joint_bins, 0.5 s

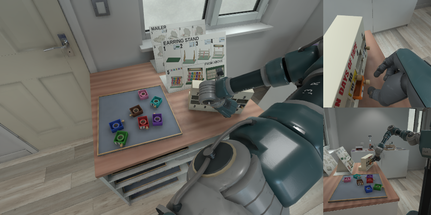R joints 40 114 -82 122 -126 81 17, 177 -607 913, 27 -48 -83, -93 -35 -10, 12, tips 15 27 124, 15 65 125, 6 44 74, -10 40 66, -21 39 60. Torso joints 701. Base. Head -50 48. Camera 101 -66 1421, 43 -51 -74, -77 -64 0

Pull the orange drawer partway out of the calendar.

110 121 108 140 63 125 152 32 128 128 128 128 128 128 128 128 128 128 128 128 128 128 128 128 128 128 128 128 128
